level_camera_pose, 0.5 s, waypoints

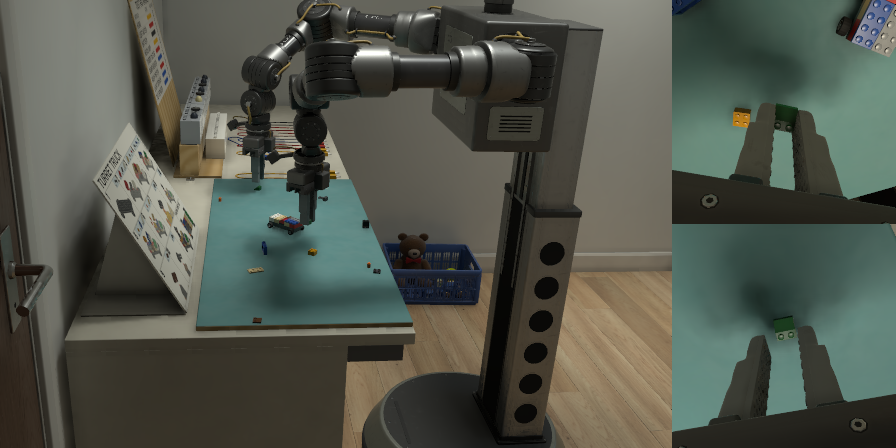R -189 617 1916, 0 100 0, 28 0 96, 22. L -39 587 1536, 0 100 0, 50 0 87, 15. Base. Camera 668, 2 36 93, 100 -4 0
R453654729500600500528500596022 L490647634500600500550500587015 B500500500

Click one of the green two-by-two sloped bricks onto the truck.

L476648659500600500558500581000
